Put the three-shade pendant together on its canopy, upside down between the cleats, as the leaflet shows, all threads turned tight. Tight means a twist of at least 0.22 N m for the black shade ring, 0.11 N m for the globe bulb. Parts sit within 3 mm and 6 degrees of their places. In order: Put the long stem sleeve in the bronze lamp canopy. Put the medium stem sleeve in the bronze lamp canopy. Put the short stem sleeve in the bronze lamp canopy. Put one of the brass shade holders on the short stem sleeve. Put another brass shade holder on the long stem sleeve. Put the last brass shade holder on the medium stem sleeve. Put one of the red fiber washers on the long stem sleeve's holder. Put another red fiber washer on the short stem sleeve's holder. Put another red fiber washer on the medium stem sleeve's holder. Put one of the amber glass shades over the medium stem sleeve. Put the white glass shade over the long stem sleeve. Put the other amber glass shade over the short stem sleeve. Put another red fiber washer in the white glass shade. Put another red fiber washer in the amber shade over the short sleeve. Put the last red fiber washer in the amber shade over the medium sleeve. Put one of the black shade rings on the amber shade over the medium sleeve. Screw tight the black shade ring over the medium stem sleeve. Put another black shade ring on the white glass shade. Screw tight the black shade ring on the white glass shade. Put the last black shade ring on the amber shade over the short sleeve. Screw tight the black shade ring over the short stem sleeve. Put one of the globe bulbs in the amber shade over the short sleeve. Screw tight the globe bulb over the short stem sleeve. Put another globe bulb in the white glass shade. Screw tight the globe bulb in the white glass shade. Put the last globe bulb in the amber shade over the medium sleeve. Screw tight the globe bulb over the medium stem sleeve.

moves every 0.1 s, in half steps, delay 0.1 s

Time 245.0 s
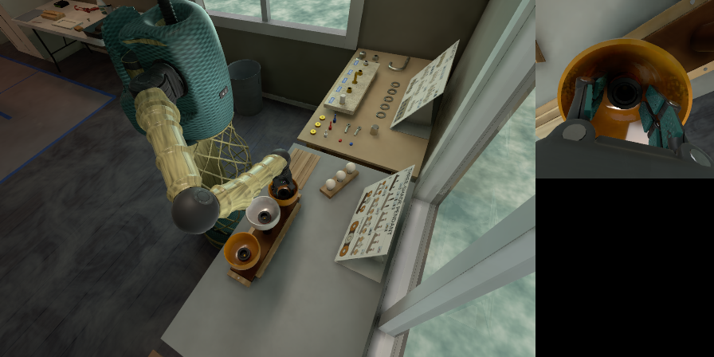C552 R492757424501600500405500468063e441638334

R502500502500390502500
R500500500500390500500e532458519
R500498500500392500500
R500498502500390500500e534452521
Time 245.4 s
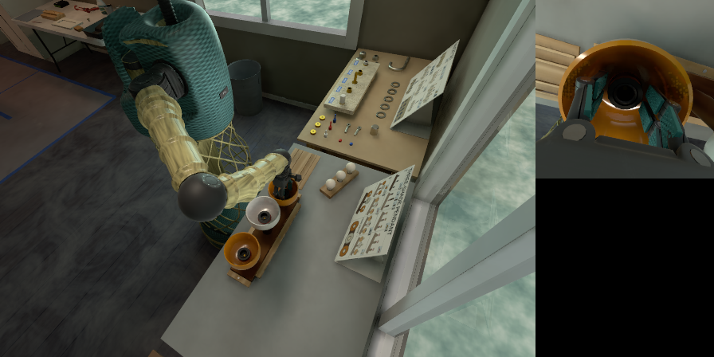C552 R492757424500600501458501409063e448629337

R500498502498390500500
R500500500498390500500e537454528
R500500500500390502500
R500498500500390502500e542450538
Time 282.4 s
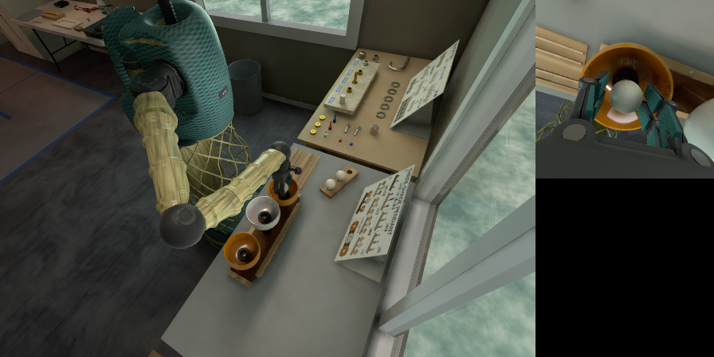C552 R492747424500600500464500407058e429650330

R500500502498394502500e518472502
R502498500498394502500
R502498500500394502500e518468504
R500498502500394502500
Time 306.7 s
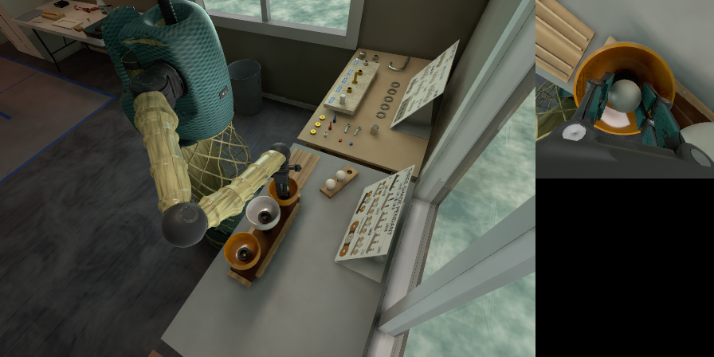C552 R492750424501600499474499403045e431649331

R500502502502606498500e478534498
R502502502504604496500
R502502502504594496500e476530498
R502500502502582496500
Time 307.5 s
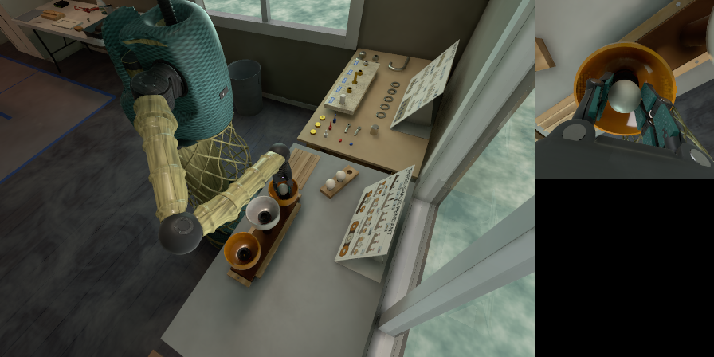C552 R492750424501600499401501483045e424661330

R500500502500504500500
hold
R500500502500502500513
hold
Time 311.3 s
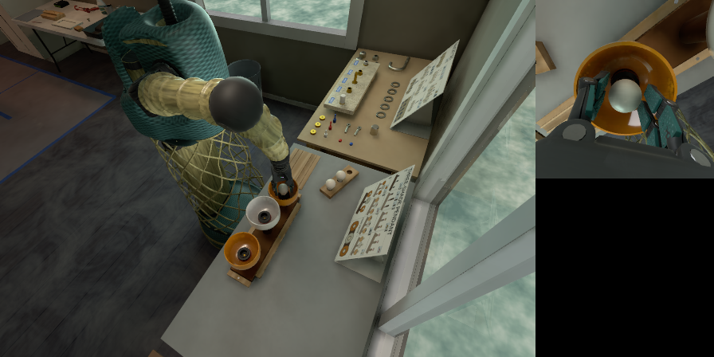C552 R492750424501600499401501485058e474588368

R500472502e472492475
R502444500e455472469
R508424501
R521418510500496500510
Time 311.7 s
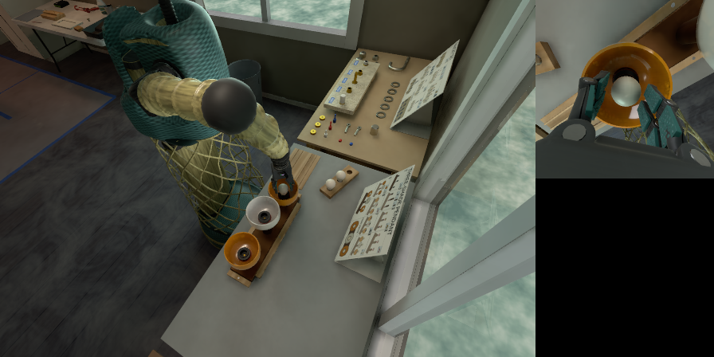C552 R493744424501600499401501485058e470585364

R558434528500474500500e504438545
R593458539500448502500e529468551
R604484541500430502500e544502545
R601500538500422502500e542532522
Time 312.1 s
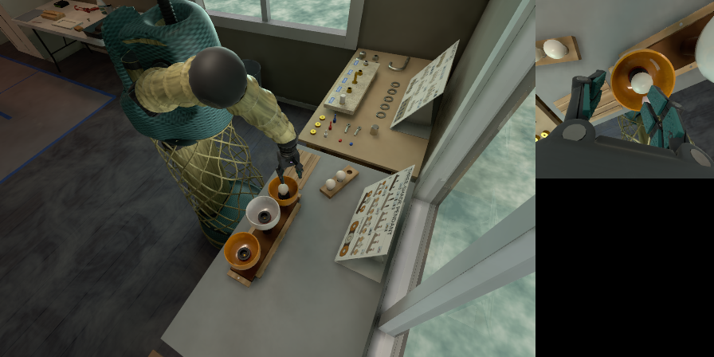C552 R504730429501600499406501466068e469573372

R595508538500416500500e536554504
R593510537500412500500e536560502
R593512537500412500500e539556510
R595516538500412500500e541556516
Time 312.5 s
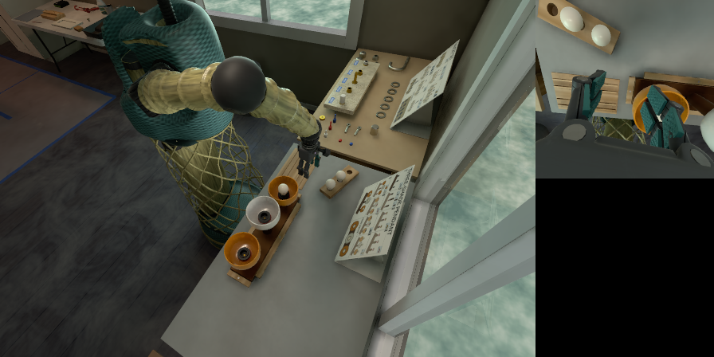C552 R525731437500600500442500419068e478582374

R595520538500412498500e542562520
R600526540500412498500e546570525
R606534541500416498500e553580535
R599550538500434498500e552582541
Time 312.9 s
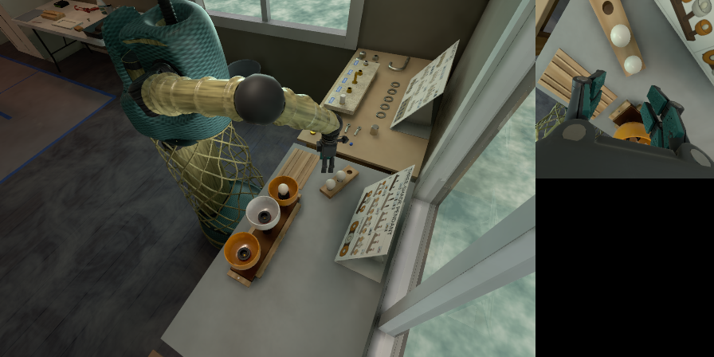C552 R546735445500600500504500400068e487596379

R583560532500454498500e546582541
R554560521498476498500e533564533
R525548511
R506528501
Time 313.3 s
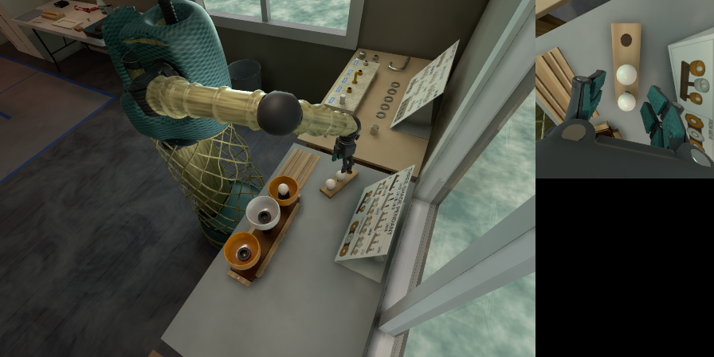C552 R563747452499600500539501408068e497613387

R500510500500500498500
hold
hold
R500524500500500498500
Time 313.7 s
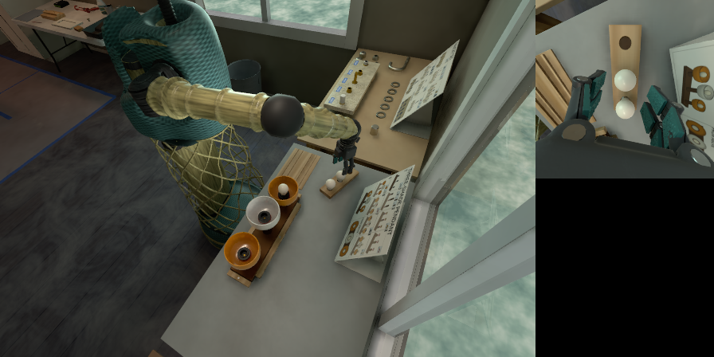C552 R564751452499600500540500408068e498615389

R500548500
R498568500e511550509
R500570498e509556507
R500560500
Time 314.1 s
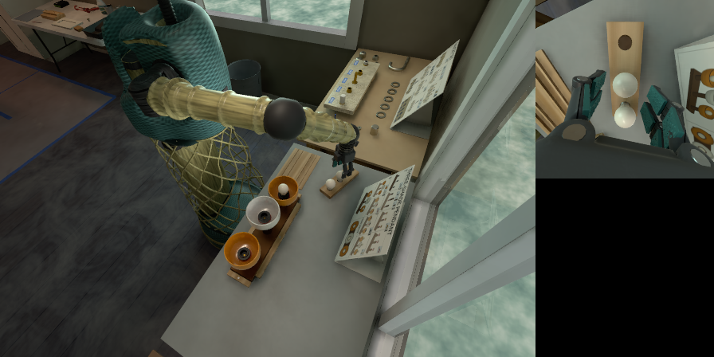C552 R564759452500600500540500408068e500621390

R500540500
R500520502
R500506500500500498473
hold
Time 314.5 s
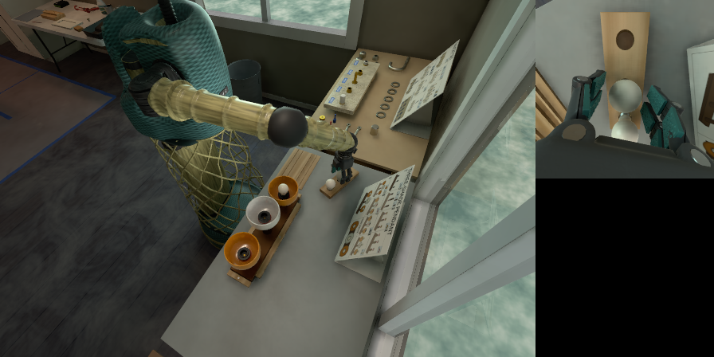C552 R564769452500600500540500408068e501628392

hold
hold
R500500500500500500493
hold
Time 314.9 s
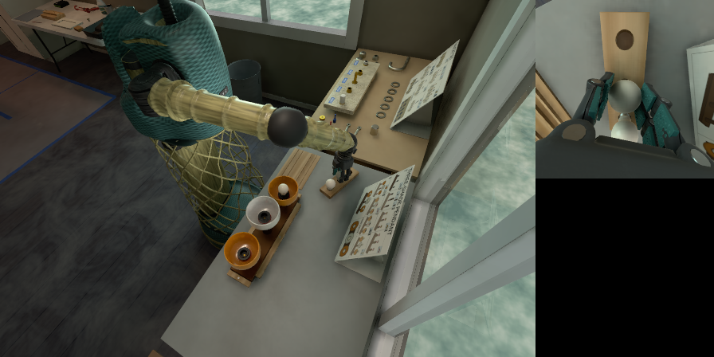C552 R564769452501600500540500408045e501628392

hold
R500472500
R500440500e491454489
R496404498e484432480
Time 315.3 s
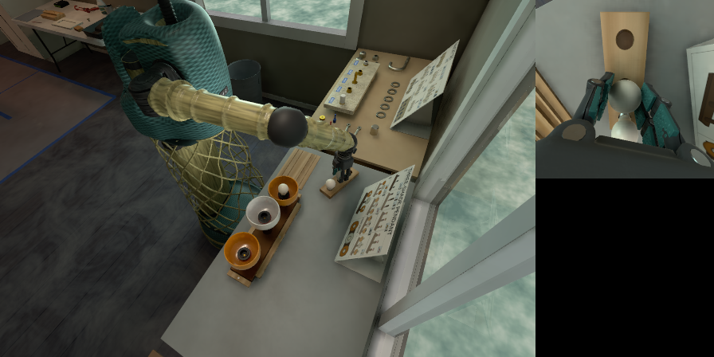C552 R564767452501600500540500408045e501626391

R484386494e473420469
R468376481500496502500e460408458
R447386467500492502500e447408446
R428400453500484502500e434416435
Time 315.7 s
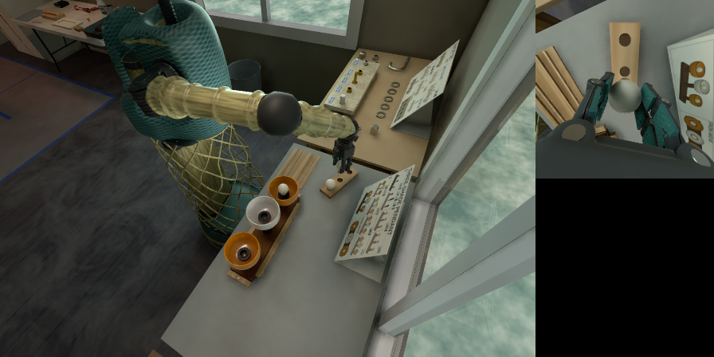C552 R561745450501600500541500409045e495609385

R413414445500478502500e423424428
R404430438500470502500e415438423
R398440434500466504500e409448423
R394450431498462504500e403456424
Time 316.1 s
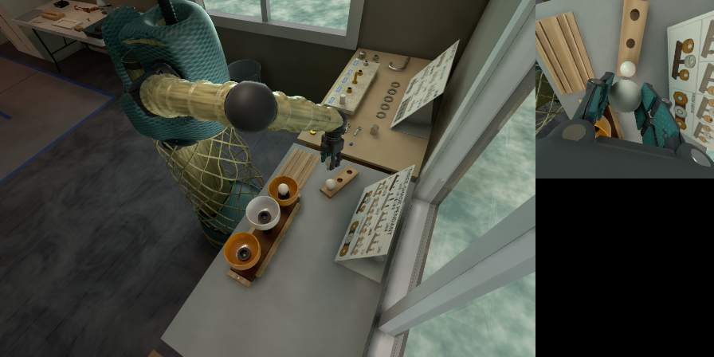C552 R543725439502600500555499416045e479592370

R393452429498458504500e395460425
R391454429500456504500e389466427
R391456429500454502500e379470428
R391460429498454502500e372478431
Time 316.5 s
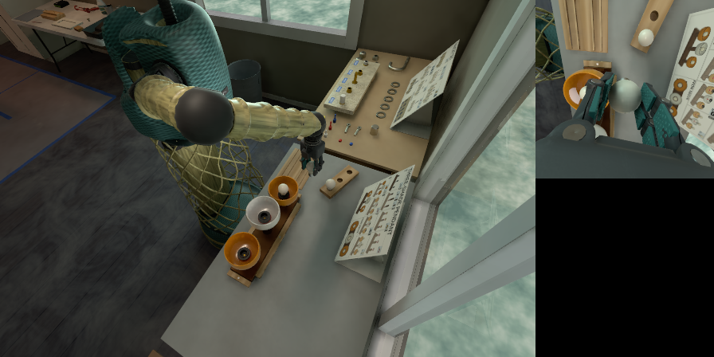C552 R521715424501600500577499436045e456583354

R391464429498454504500e368486437
R389466429498456504500e357492440
R387470428498460502500e349502445
R387478428498464502500e342514450
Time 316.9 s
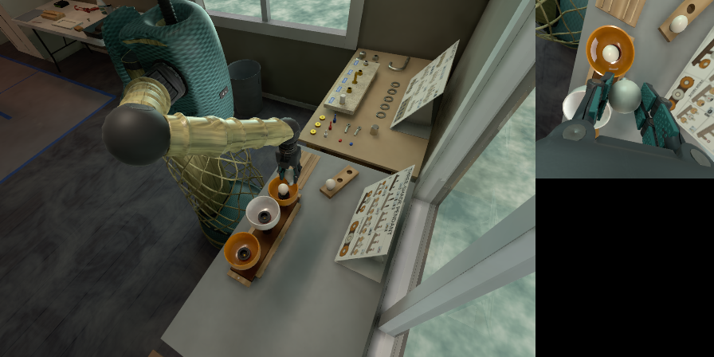C552 R498707409501600500594499465045e427580340

R391492429498470504500e345530458
R409520441500478504500e377540468
R434546457500488502500e426546479
R464574476e485542484
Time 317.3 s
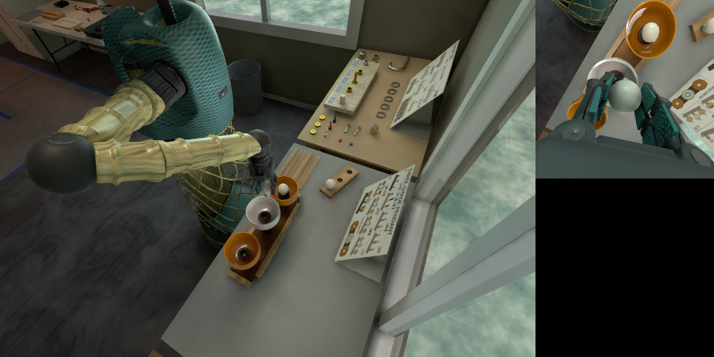C552 R475705394501600501599499486045e395586330

R487592491498498502500e533540489
R498578500e547532495
R500554502e531524495
R498526502
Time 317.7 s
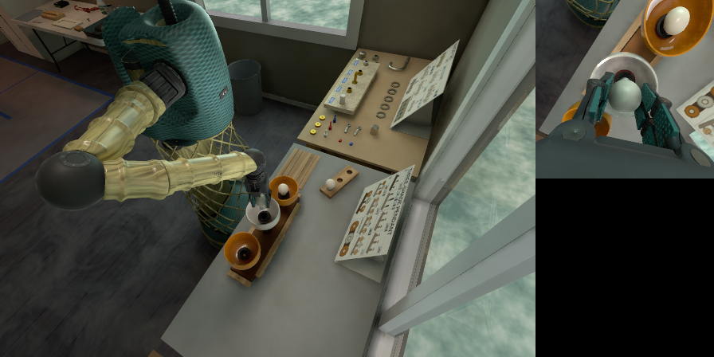C552 R471722391500600500599500489045e397594327

hold
hold
hold
hold
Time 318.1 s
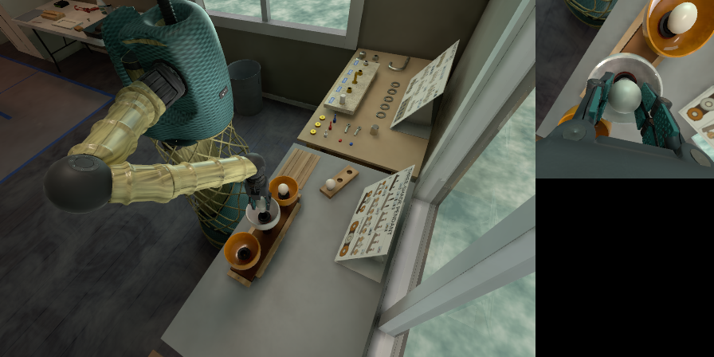C552 R470725391500600500599500489045e399596327

R500500500
R500502498
R501504494
R503504492
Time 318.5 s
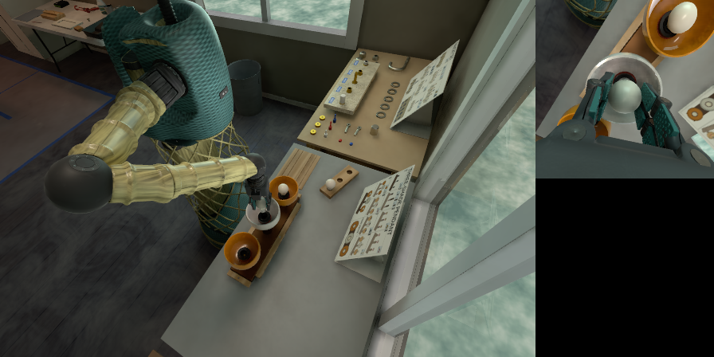C552 R471726391500600500599500489045e399596327

R503504492
R501504492
R501504490
R503504490
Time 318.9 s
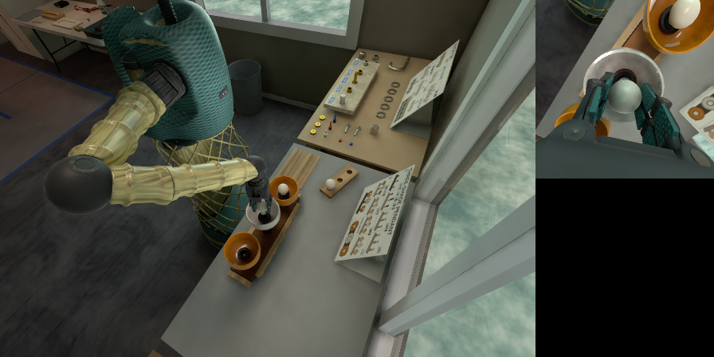C552 R471727389500600500599500489045e398596327

R503506494500506500500
R502510498500522500500
R500510500500532500500e498514496
R500510500500536500500e498516496
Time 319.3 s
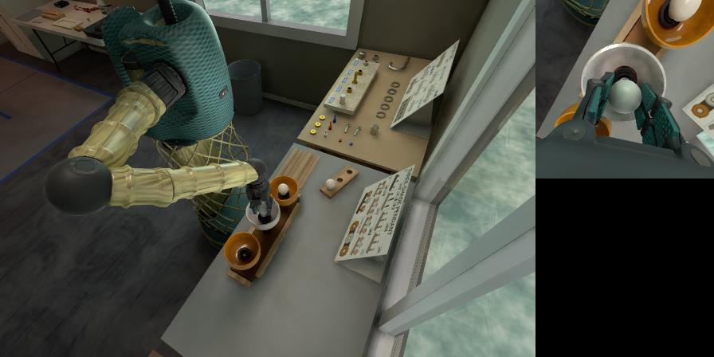C552 R471728387500600500598500482045e398597326

R500510500500532500500e500514496
R500512500e504510498
R500512502e504508498
R500510502
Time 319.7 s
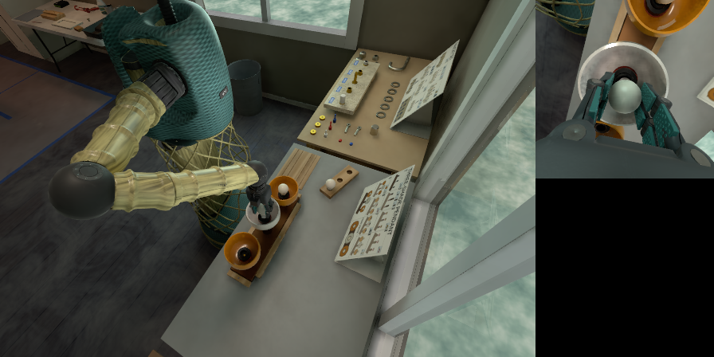C552 R471731387500600500593500462045e398600326

R500508500
hold
hold
R500500500498544500500
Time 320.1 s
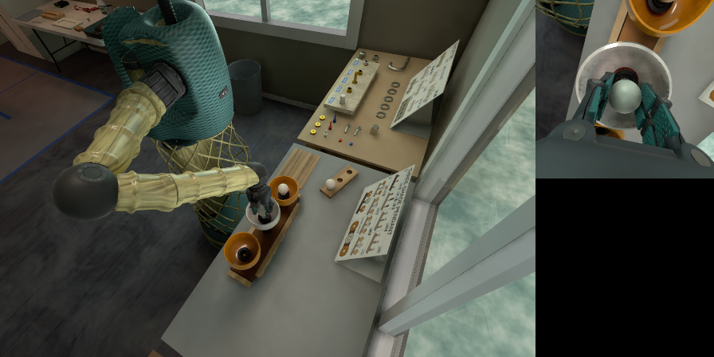C552 R471733387500600500593500462045e399601326

R500500500500588498500e484520494
R502500500500606498500e481530492
R502502498500606498500
R502502498500604498500e484526494
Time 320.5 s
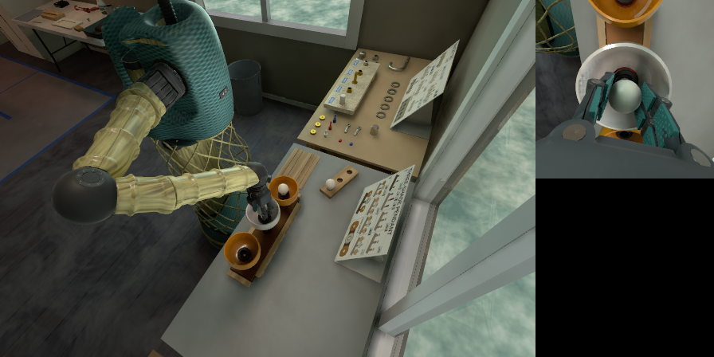C552 R471733387500600500562500421045e397604325

R502500498498606498500e482530494
R502500498500606498500
R502500498500606498500
R502500498500606498500e486522497
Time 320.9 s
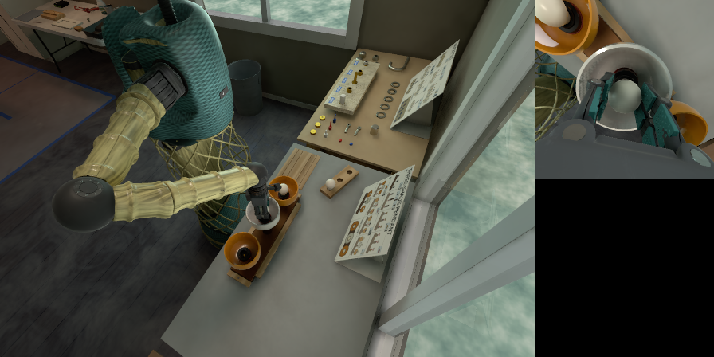C552 R471733387500600500488500401045e393610323

R500502498500606498500
R500502496500606498500e482524496
R500500496500604498500
R500500496500604498500
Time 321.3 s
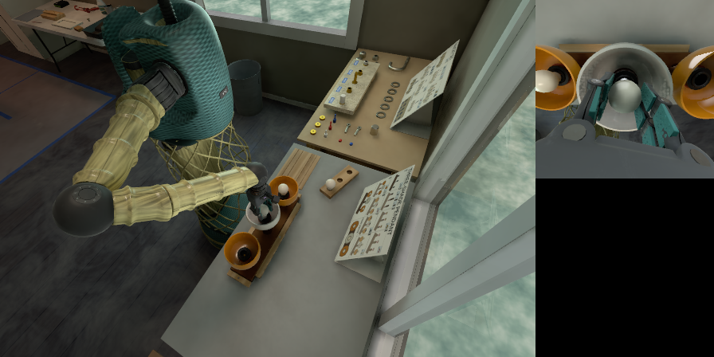C552 R471733387499600500421499439045e391614323

R500502496500606498500e482522496
R500502498500608498500
R500502498500606496500
R498500498498592496500
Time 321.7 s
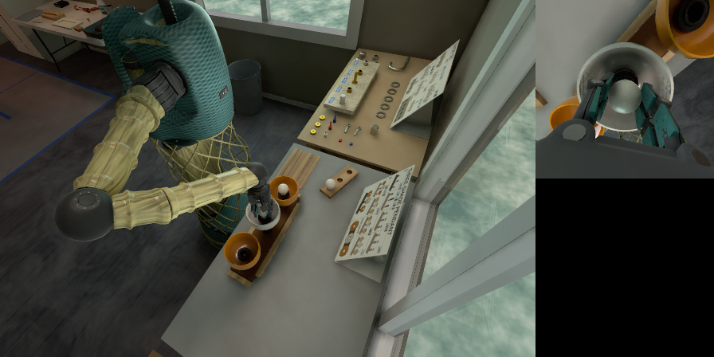C552 R471733387499600500401499512045e389617322

R498500498498554498500e488514499
hold
hold
hold
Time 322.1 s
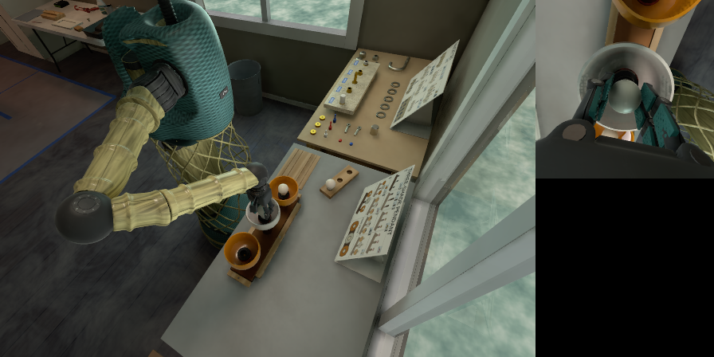C552 R471733387499600500415499553045e388620322

R500500500500500500500
hold
hold
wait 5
R500500502500500500513
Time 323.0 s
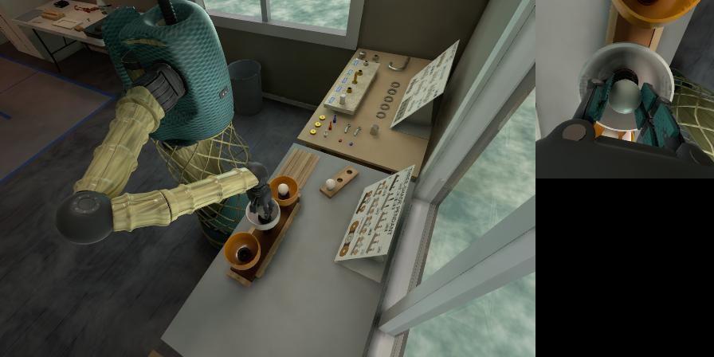C552 R471733387499600500415499553045e388619322

hold
hold
hold
R500498500500496500500
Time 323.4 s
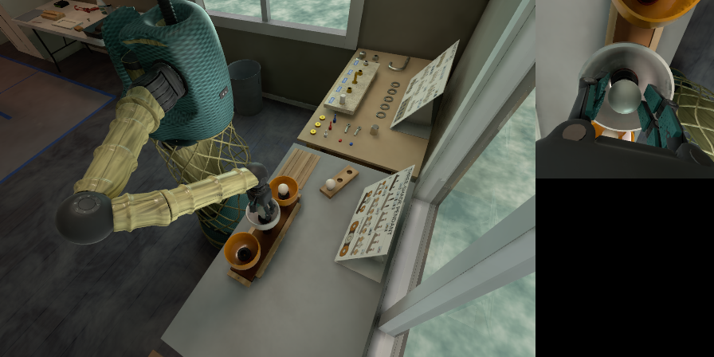C552 R471733387499600500415499553058e388620322

R500498500498464498500
R500500498498426498500
R500500500498402498500e502492502
R500500500500396500500
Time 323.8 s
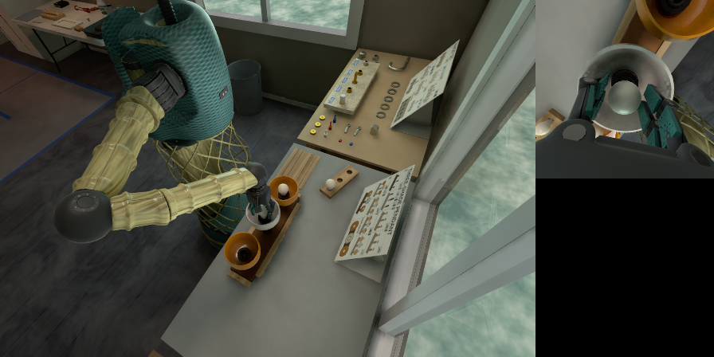C552 R471733387501600499402501519058e388618322

R500500500498394502500
R502498500498394502500e510482501
R500498504498394502500
R500498502498394502500
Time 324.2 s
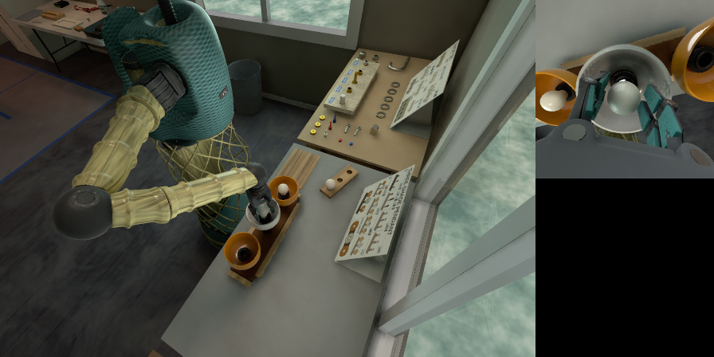C552 R471733387501600499417500444058e390615322

R500498502498394502500e516478504
R502498502500394502500
R502500502500394502500e514480503
R502500500498394500500
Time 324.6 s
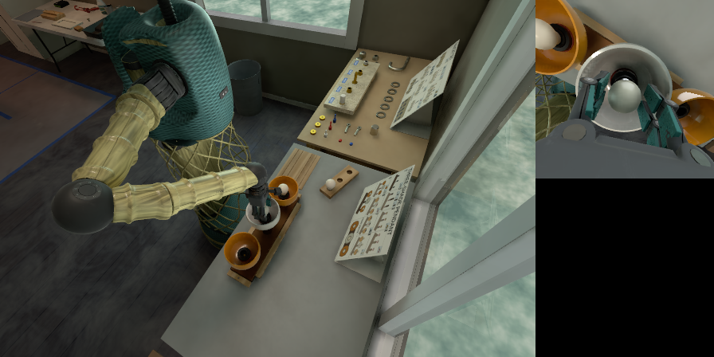C552 R471733387501600500482500402058e393610323

R500498500498394500500e512478505
R500498502498394502500
R500498502498394502500e518476506
R502500502498394502500
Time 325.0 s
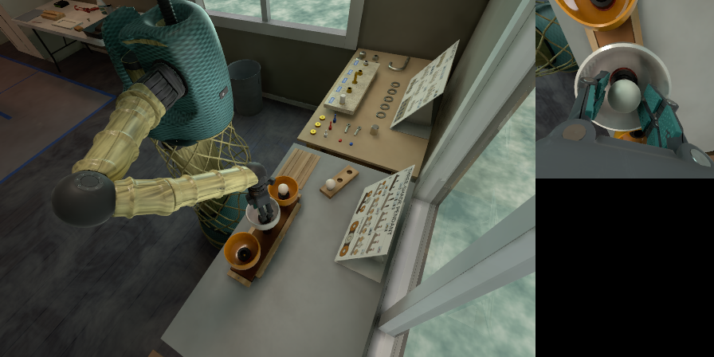C552 R471733387501600499557499418058e396605324

R500500500498394502500e516474506
R500498500500394502500
R500498502500394502500e519472510
R502498502498394500500
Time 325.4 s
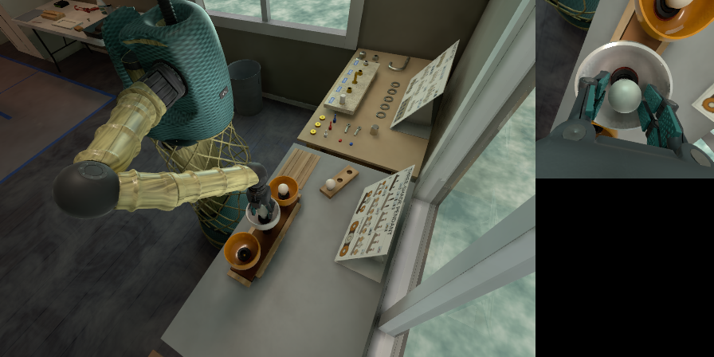C552 R471733387500600500599499483058e400600326

R500500502498394500500e523470512
R500498502498394500500
R500500500498394502500e529468515
R500500500498394502500
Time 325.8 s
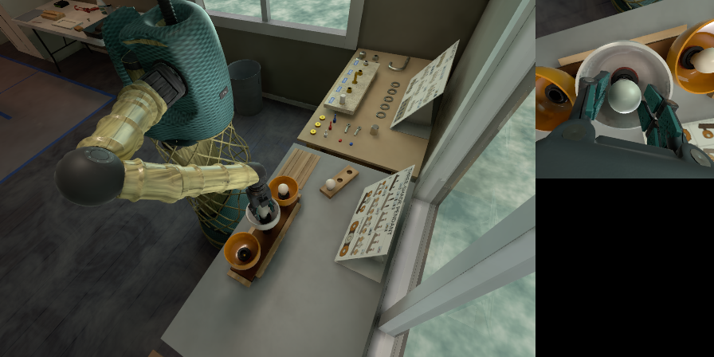C552 R471733387501600499581499558058e405593329

R502500502500394502500e530466517
R500498502498392502500e530466519
R500498500498400502500
R500498500500420500500e526472519
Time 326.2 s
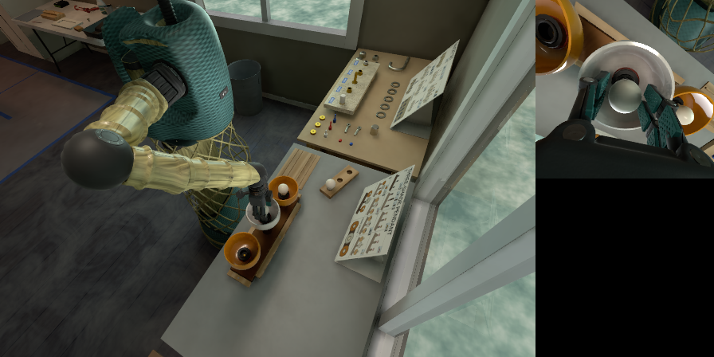C552 R471733387501600499516500599058e412586333

R500500502500444500500
R500500502500472500500
R500500500500494500484
hold
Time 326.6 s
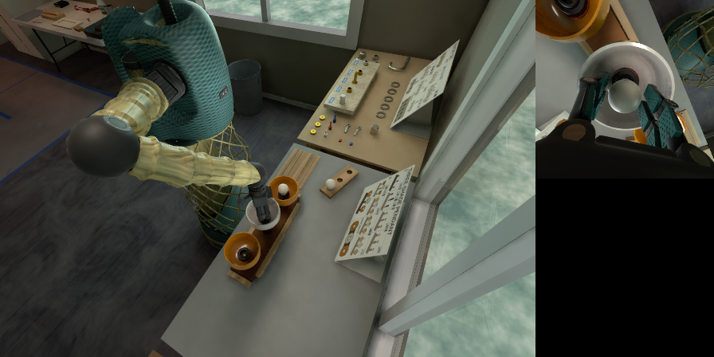C552 R471733387501600500481500598058e417581336

hold
R500498500498500500494
R500498500500516500500e490508495
R500500500500558500500e478524484
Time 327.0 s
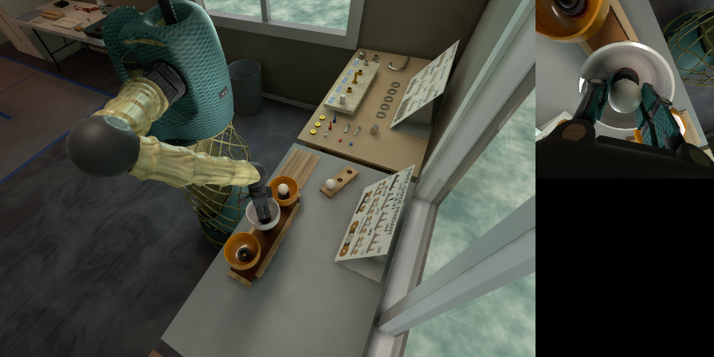C552 R471733387501600500483500599045e417581336

R500500500500594500500e468536477
R500500500502606498500
R500500500502608498500e462538478
R500500500502608498500e462540478
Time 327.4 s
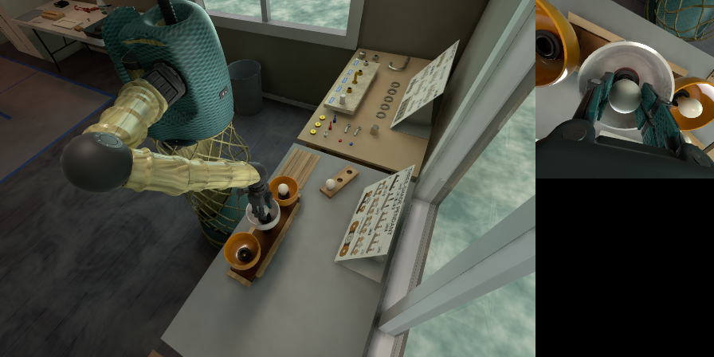C552 R471733387501600499548501588045e411587332

R500500500502608498500
R500500500502608496500e464536482
R502500502502608496500e462540482
R502500502502608496500
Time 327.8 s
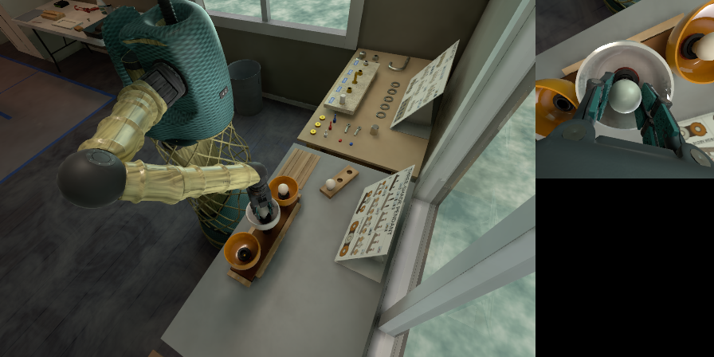C552 R471733387500600499597500526045e405594328

R502500500502608496500e469536487
R502500500502608496500
R502500500500608496500e467534487
R502500500500608496500
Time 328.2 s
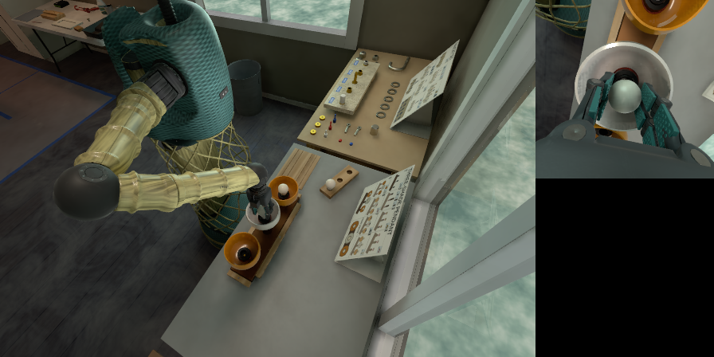C552 R471733387500600500586500449045e400601326

R502500500500606496500e477528492
R502500500500604498500
R502500500500602498500e484524494
R502500500500602498500
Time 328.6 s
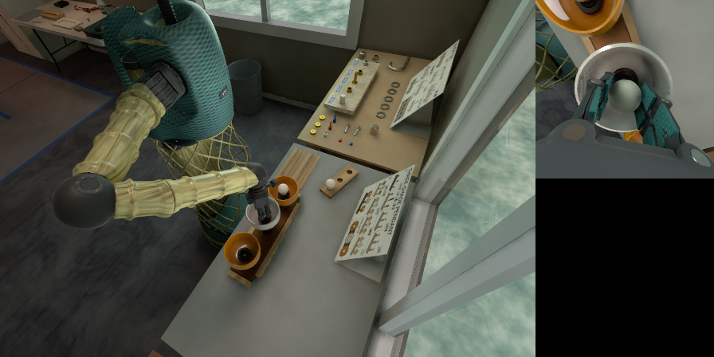C552 R471733387500600500524500403045e395607324

R502500500500602498500e482526494
R502500500500602498500
R502500500502604498500
R502500500502604498500e486518497
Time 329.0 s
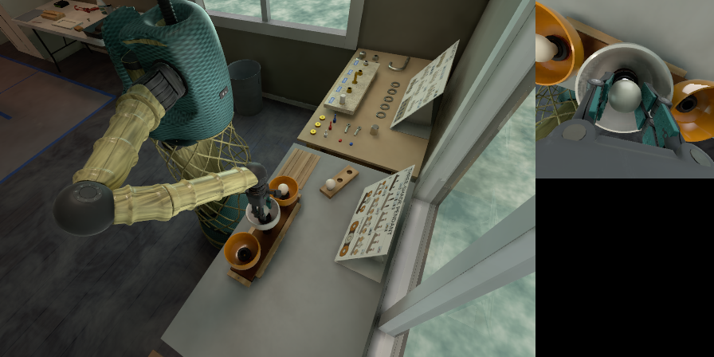C552 R471734387501600499451500413045e392612323

R502500500502604498500
R502500500502602498500e484524496
R502500500502602496500
R502500500502602496500
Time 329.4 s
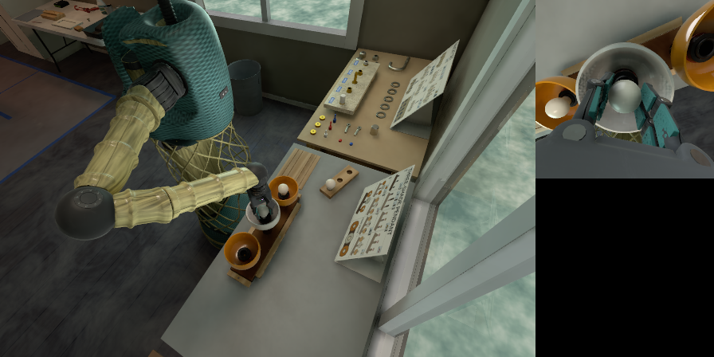C552 R471734387499600499404499473045e391616322

R502500500500602496500e482518496
R502498500500602496500
R502498500500586496500
R500498500500548498500
